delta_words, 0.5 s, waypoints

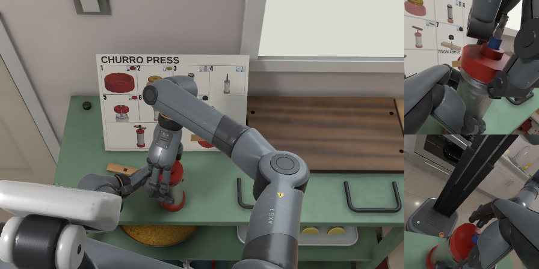R -77 1047 578, 0 100 0, -40 0 -92, 80, tips 17 -2 124, 28 95 125, 6 95 124, -13 40 66. L -73 1148 580, 76 62 -20, -26 0 -97, 48, tips 17 -14 124, 26 -76 125, 6 -80 125, -14 -43 56. Base. Camera 1223, 0 84 55, 100 0 0

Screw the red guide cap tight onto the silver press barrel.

R right 1 down 1 away 1 tipaway 0 close 13t500509500i499491500m500491500r500500500 L right 0 tipaway 0 close 14t503474495i500513498m499515497r500501501 B500500500
